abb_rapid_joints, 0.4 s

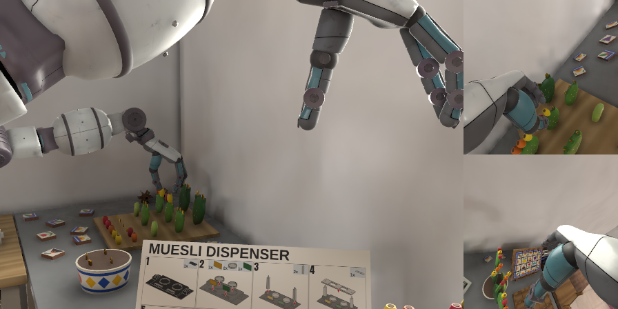R joints 71 69 -32 92 47 -91 42, 697 -652 560, 8 -6 -99, 80 -59 10, 119, tips 21 -14 152, 30 130 154, 6 130 155. L joints 39 45 -11 73 56 -65 -23, 753 565 154, 0 6 -100, -96 27 2, 33, tips 21 -31 153, 34 -85 155, 9 -85 155. Torso joints 558. Camera 363 -1115 629, 34 92 -21, 94 -35 1
T_ROB_R: MoveAbsJ [70.8,68.6,-31.5,91.9,47.0,-91.2,42.0], vmax, fine, tool0;
T_ROB_R: g_MoveTo 119.0;
T_ROB_R: Set_thumb [21.3,-13.6,151.9];
T_ROB_R: Set_index [29.9,129.6,153.6];
T_ROB_R: Set_middle [5.7,130.3,154.5];
T_ROB_L: MoveAbsJ [38.6,45.0,-10.7,73.4,55.6,-65.3,-22.8], vmax, fine, tool0;
T_ROB_L: g_MoveTo 33.0;
T_ROB_L: Set_thumb [21.5,-31.5,153.5];
T_ROB_L: Set_index [33.7,-84.5,154.7];
T_ROB_L: Set_middle [8.9,-85.3,155.1];
Set_torso [557.6];

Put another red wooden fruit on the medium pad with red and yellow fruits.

T_ROB_R: MoveAbsJ [70.7,68.6,-31.6,91.8,47.0,-91.2,42.1], vmax, fine, tool0;
T_ROB_R: Set_thumb [21.2,-13.5,151.9];
T_ROB_R: Set_index [30.0,129.5,153.6];
T_ROB_R: Set_middle [5.7,130.2,154.5];
T_ROB_L: MoveAbsJ [24.8,51.6,-4.6,85.6,58.2,-63.4,-14.1], vmax, fine, tool0;
T_ROB_L: g_MoveTo 33.8;
T_ROB_L: Set_thumb [21.6,-30.9,153.5];
T_ROB_L: Set_index [33.7,-84.8,154.7];
T_ROB_L: Set_middle [8.9,-84.5,154.1];
